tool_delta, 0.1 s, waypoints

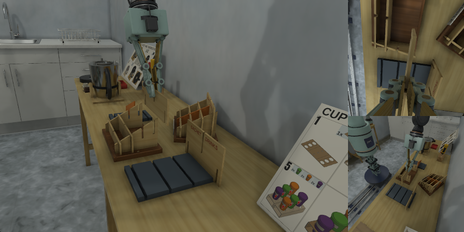R -52 211 728, 17 93 -34, 91 -1 42, 5. Base. Camera 440, 2 38 93, 100 -4 0

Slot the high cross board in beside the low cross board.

R583474475501502500495 B500500500
